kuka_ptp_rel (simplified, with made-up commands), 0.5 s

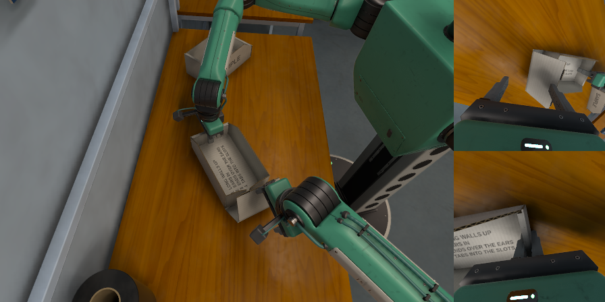R joints 92 33 -108 98 -91 73 -129, 587 -142 15, 0 0 -100, 23 -97 0, 9. L joints 95 57 -92 120 98 -71 75, 507 187 147, 8 -33 -94, 21 -91 34, 88. Torso joints 564. Base. Camera 684 395 789, -15 -52 -84, -97 24 3

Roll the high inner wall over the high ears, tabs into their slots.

R: PTP_REL {A1 0.31, A2 0.01, A3 -0.13, A4 0.16, A5 0.20, A6 0.01, A7 0.08}
R: GRIP(7.2)
L: PTP_REL {A1 -2.88, A2 -13.44, A3 -0.17, A4 -5.05, A5 -5.40, A6 2.23, A7 8.91}
L: GRIP(88.4)
SET_torso({t1 -1.7})
